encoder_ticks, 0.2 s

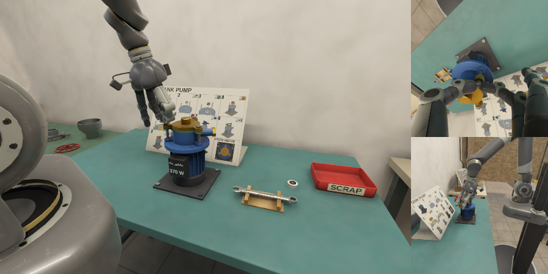R joints -14 6 26 126 -38 58 -39, 424 199 205, 19 -17 -97, 22 97 -13, 5, tips 0 -17 159, 30 98 175, 0 12 159, -30 100 175. Torso joints 733. Camera 104 -285 371, 66 66 -36, 70 -71 -2
1894,2115,2344,3478,1611,2703,1603,5,0,-17,159,30,98,175,0,12,159,-30,100,175,733

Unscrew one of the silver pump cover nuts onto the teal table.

1906,2119,2360,3477,1601,2706,1348,0,0,-10,155,30,96,176,0,4,155,-30,100,175,733
